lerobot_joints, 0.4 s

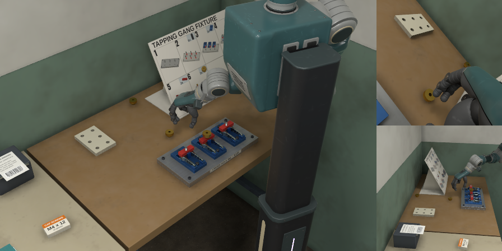R joints 22 21 -70 108 5 -63 36, 378 115 89, 5 2 -100, 76 64 5, 42, tips 15 18 124, 24 75 125, 6 76 125, -10 40 66, -21 39 59. Torso joints 862. Base. Camera -883 628 1159, 72 -30 -62, -39 -92 0
{"j1.pos": 22.4, "j2.pos": 20.9, "j3.pos": -70.5, "j4.pos": 108.2, "j5.pos": 4.7, "j6.pos": -62.5, "j7.pos": 36.5, "grip.pos": 44, "thumb_x.pos": 14.7, "thumb_y.pos": 18.4, "thumb_z.pos": 124.1, "index_x.pos": 24.0, "index_y.pos": 74.9, "index_z.pos": 125.3, "middle_x.pos": 6.4, "middle_y.pos": 75.6, "middle_z.pos": 125.1, "ring_x.pos": -9.8, "ring_y.pos": 40.5, "ring_z.pos": 66.2, "little_x.pos": -21.4, "little_y.pos": 38.9, "little_z.pos": 59.5, "t1.pos": 862.0, "forward.pos": 0.0, "left.pos": 0.0, "turn_left.pos": 0.0}

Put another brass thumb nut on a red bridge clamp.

{"j1.pos": 45.3, "j2.pos": 21.1, "j3.pos": -86.1, "j4.pos": 90.0, "j5.pos": 53.5, "j6.pos": -38.0, "j7.pos": -8.9, "grip.pos": 44, "thumb_x.pos": 14.9, "thumb_y.pos": 18.8, "thumb_z.pos": 124.1, "index_x.pos": 24.0, "index_y.pos": 75.0, "index_z.pos": 125.3, "middle_x.pos": 6.4, "middle_y.pos": 75.6, "middle_z.pos": 125.0, "ring_x.pos": -9.8, "ring_y.pos": 40.5, "ring_z.pos": 66.3, "little_x.pos": -20.7, "little_y.pos": 38.7, "little_z.pos": 59.2, "t1.pos": 862.0, "forward.pos": 0.0, "left.pos": 0.0, "turn_left.pos": 0.0}
